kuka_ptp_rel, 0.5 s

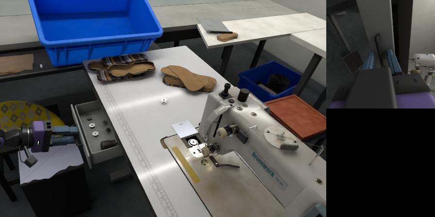R joints 21 -78 104 88 -83 70 103, 404 8 24, 67 -67 -31, 22 -22 95, 35. Camera -45 -399 644, 74 17 -65, 30 -95 10

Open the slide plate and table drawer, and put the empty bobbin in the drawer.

PTP_REL {A1 0.51, A2 -3.34, A3 -8.19, A4 8.63, A5 3.46, A6 -2.62, A7 4.14}
